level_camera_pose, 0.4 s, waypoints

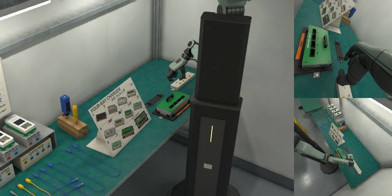R 204 1320 2334, -1 100 0, -94 -1 -33, 24, tips 22 27 129, 22 86 131, 8 53 89, -13 48 80. Base. Camera 1428, 0 53 85, 100 0 0
R551830833499600500406499467024t500500500i500500500m500500500r500500500 B500500500

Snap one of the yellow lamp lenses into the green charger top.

R555831847499600500401499487015t500505500i500493500
